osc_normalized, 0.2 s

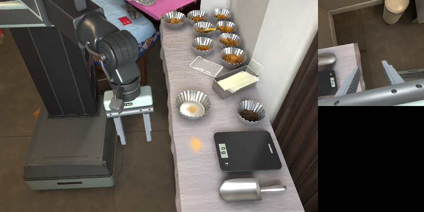R 596 432 293, 17 7 -98, 7 -100 -6, 56. Camera 1031 477 907, -66 3 -75, 5 100 0

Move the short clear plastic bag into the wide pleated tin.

[-0.206, 0.212, 0.005, 0.018, -0.022, 0.057, -0.02]
